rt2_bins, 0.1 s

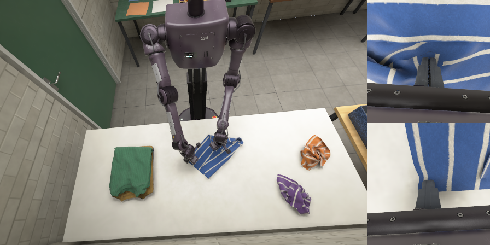R 544 -77 814, 0 0 -100, 65 76 0, 0. L 463 118 814, 0 0 -100, 48 -88 0, 1. Base. Camera 855 -23 2014, -45 -7 -89, 1 100 -9

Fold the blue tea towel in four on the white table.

0 129 127 137 129 127 128 251 128 128 128 128 128 128 255 128 128 128
